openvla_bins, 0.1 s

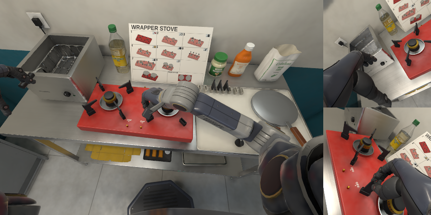R -51 9 611, -16 54 82, -61 -71 35, 0, tips 15 41 123, 23 55 125, 6 55 125, -10 43 56, -22 41 51. L -424 -37 443, 0 54 84, -8 84 -54, 96, tips 15 12 123, 21 -106 124, 4 -106 125, -13 -107 122, -28 -104 102. Base. Head -7 57. Camera 666, 0 -54 -84

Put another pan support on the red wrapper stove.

128 131 132 128 128 128 0 128 128 128 128 128 128 128 128 128 128 128 128 128 128 128 128 128 128 128 128 128 255 128 128 128 128 128 128 128 128 128 128 128 128 128 128 128 128 128 128 128 128
